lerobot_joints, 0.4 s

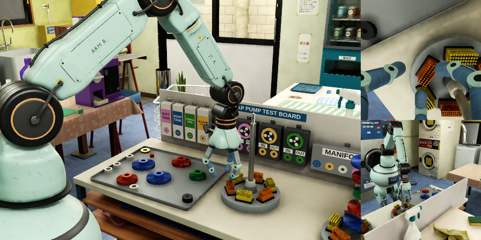R joints 21 42 97 4 35 27, 471 -195 841, -1 0 -100, 62 -78 -1, 45, tips 0 -32 147, 26 15 147, -26 15 147. Torso joints 290. Base. Camera -434 -653 1359, 78 53 -33, 56 -83 -2
{"j1.pos": 21.5, "j2.pos": 42.0, "j3.pos": 97.4, "j4.pos": 4.5, "j5.pos": 34.7, "j6.pos": 26.6, "grip.pos": 32, "thumb_x.pos": 0.0, "thumb_y.pos": -31.7, "thumb_z.pos": 147.0, "index_x.pos": 26.0, "index_y.pos": 14.9, "index_z.pos": 146.9, "middle_x.pos": -25.8, "middle_y.pos": 15.0, "middle_z.pos": 146.7, "t1.pos": 289.9, "forward.pos": 0.0, "left.pos": 0.0, "turn_left.pos": 0.0}

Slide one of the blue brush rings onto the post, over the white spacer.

{"j1.pos": 17.1, "j2.pos": 39.8, "j3.pos": 101.4, "j4.pos": 3.8, "j5.pos": 32.6, "j6.pos": 34.3, "grip.pos": 76, "thumb_x.pos": 0.0, "thumb_y.pos": -61.5, "thumb_z.pos": 147.0, "index_x.pos": 54.1, "index_y.pos": 31.0, "index_z.pos": 146.4, "middle_x.pos": -53.6, "middle_y.pos": 31.2, "middle_z.pos": 146.7, "t1.pos": 289.9, "forward.pos": -0.1, "left.pos": -0.1, "turn_left.pos": 0.0}
